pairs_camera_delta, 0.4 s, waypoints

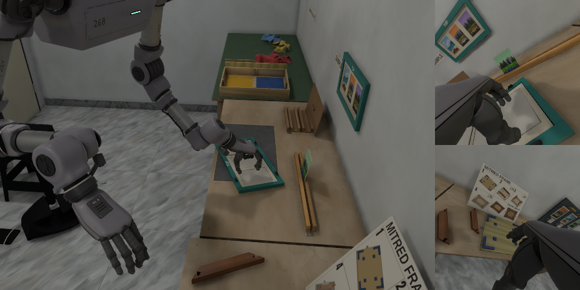R -202 212 753, 0 85 53, 86 27 -44, 96, tips 15 -12 123, 26 105 124, 5 106 125, -16 106 122, -40 102 103. L 117 89 1374, 13 82 55, -96 25 -15, 53, tips 15 -13 124, 24 -81 125, 5 -81 125, -11 -40 66, -27 -38 59. Base. Camera 849, 0 -85 -53

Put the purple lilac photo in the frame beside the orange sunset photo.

R: position x=+0 y=+0 z=+0 thumb thumb_x=+0 thumb_y=+0 thumb_z=+0 | L: position x=+1 y=-33 z=-20 grip=-1 thumb thumb_x=+0 thumb_y=+0 thumb_z=+0 index index_x=+0 index_y=+0 index_z=+0 middle middle_x=+0 middle_y=+0 middle_z=+0 ring ring_x=+0 ring_y=+0 ring_z=+0 little little_x=+0 little_y=+0 little_z=+0 | base forward=+0 left=+0 turn_left=+0.0
